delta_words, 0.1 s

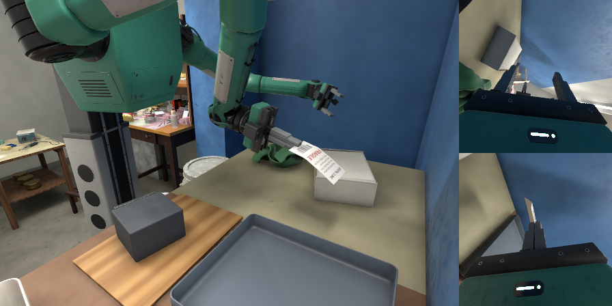R 141 193 531, 75 26 -61, 21 -97 -16, 0. L 414 201 994, 11 17 -98, 31 -94 -12, 70. Base. Camera 396, -1 37 93, 100 3 0

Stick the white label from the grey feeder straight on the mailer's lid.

R right 36 down 6 away 41 ccw 6 L up 1 near 1 tipaway 0 B500500500
